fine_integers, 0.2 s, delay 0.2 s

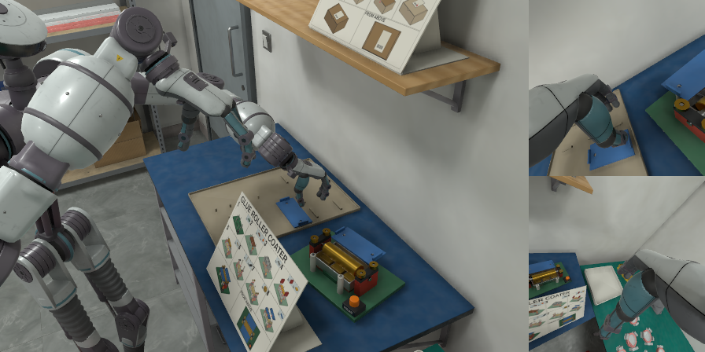R 637 -106 645, 0 1 -100, 100 0 0, 119, tips 21 -14 152, 30 130 154, 6 130 155. L 658 448 135, 1 1 -100, -65 -76 -1, 59, tips 21 -18 153, 30 -97 154, 6 -98 155. Base. Camera 1058 -808 1118, -34 76 -56, 92 38 -6
63677,-10606,64547,-22169,-22159,-30,11900,2128,-1358,15191,2994,12957,15361,574,13025,15452,65821,44768,13505,-29371,10926,-63,5897,2120,-1824,15301,3008,-9749,15423,596,-9772,15468,0,0,0

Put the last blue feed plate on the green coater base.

63669,-10589,64597,-22185,-22171,-21,11900,2125,-1353,15192,2996,12954,15362,572,13023,15453,58160,49845,11723,-29123,11810,-46,5947,2123,-1843,15303,3004,-9762,15425,597,-9783,15466,-8,18,2
